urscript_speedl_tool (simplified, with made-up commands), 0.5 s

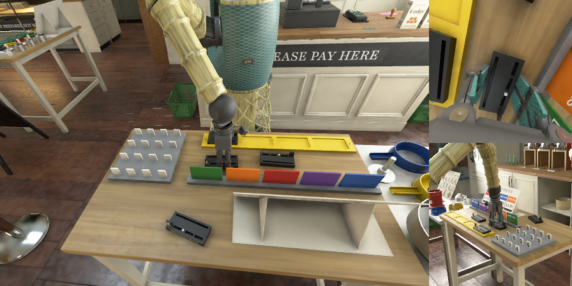R 4 583 516, -1 100 0, -5 0 -100, 55. Base. Camera 1408, -4 69 72, 100 6 0

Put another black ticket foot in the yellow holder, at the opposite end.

speedl(in_tool([0.059, -0.014, -0.066, 0.00, 0.00, -0.44]), a=5)
rq_move(153)
set_base([0.000, 0.000, 0.000])
